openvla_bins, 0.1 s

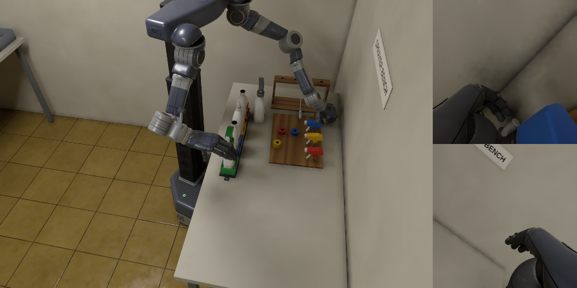R 12 42 1258, 44 68 59, 88 -20 -42, 96, tips 15 -12 123, 21 106 124, 4 106 125, -13 107 122, -28 104 102. L 599 -131 1964, 3 39 92, -100 0 4, 25, tips 15 -28 124, 24 -68 125, 6 -68 125, -10 -40 66, -21 -40 59. Base. Camera 1331, -3 -71 -71

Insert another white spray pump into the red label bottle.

128 128 128 128 128 128 255 128 128 128 128 128 128 128 128 128 128 128 128 128 128 128 128 128 128 128 128 128 49 127 127 128 128 129 128 128 129 128 128 128 128 128 128 128 128 128 128
